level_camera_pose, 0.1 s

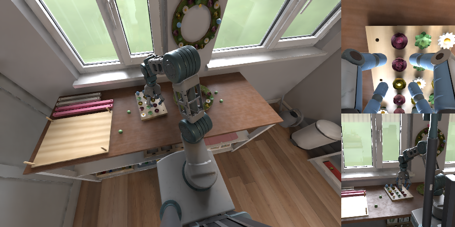R -115 623 539, 1 100 -1, -90 1 44, 62, tips 0 -40 157, 40 0 158, 0 41 158, -41 0 157. Base. Camera 1490, 0 82 57, 100 0 0
R471656385501600499410501544062t500500500i500500500m500500500r500500500 B500500500

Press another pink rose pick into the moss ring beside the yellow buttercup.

R470656385500600500410500543063t500499499i500500499r501500500
